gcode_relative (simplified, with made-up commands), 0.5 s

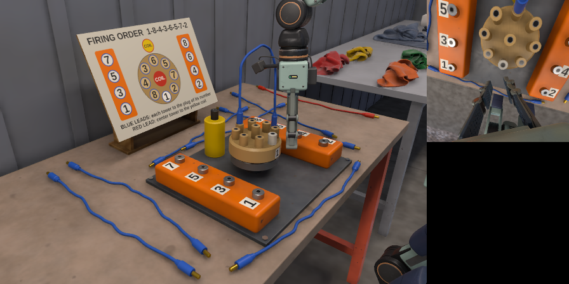R 387 174 939, -12 6 -99, 48 -87 -11, 32. Base. Camera 34 881 1311, 58 -68 -45, -76 -64 0

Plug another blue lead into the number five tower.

G91 G1 X23.0 Y118.0 Z2.0 A-6.6 B7.7 C-16.4 S32.0
